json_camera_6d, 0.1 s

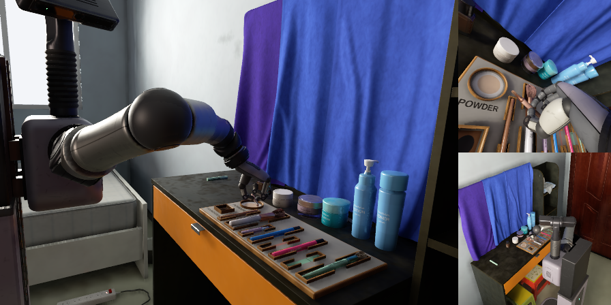R 67 126 781, -4 98 19, 100 3 1, 0, tips 15 30 90, 16 45 91, 6 38 54, -8 35 49. Base. Camera 1061, 3 -98 -18
{"arm": {"position": [0.067, 0.126, 0.781], "rotation": [-0.005, -0.192, 0.981, 0.999, 0.035, 0.011], "gripper": 0.000, "thumb": [0.015, 0.030, 0.090], "index": [0.016, 0.045, 0.091], "middle": [0.006, 0.038, 0.054], "ring": [-0.008, 0.035, 0.049]}, "base": [0.000, 0.000, 0.000]}

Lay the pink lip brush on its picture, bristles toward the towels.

{"arm": {"position": [0.085, 0.141, 0.709], "rotation": [0.503, -0.133, 0.854, 0.864, 0.123, -0.489], "gripper": 0.000, "thumb": [0.015, 0.033, 0.089], "index": [0.017, 0.042, 0.090], "middle": [0.006, 0.038, 0.054], "ring": [-0.008, 0.035, 0.049]}, "base": [0.000, 0.000, 0.000]}
